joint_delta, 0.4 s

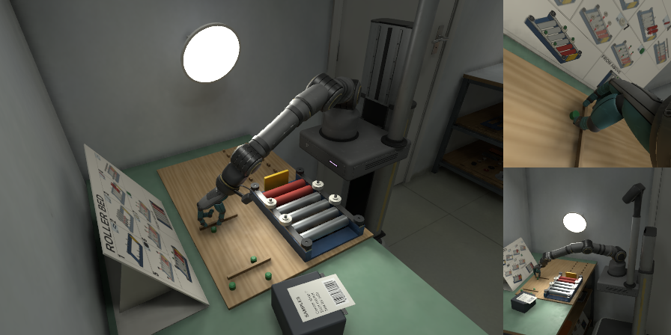R joints -36 64 -29 55 -2 37 50, 665 175 42, 0 0 -100, 94 -35 0, 14, tips 13 21 104, 13 58 106, 5 37 62. Torso joints 476. Base. Camera 851 795 647, -38 -74 -55, -88 48 -4

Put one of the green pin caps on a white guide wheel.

R497520499505500479513492t500505500i500494500m500500500 B500500500
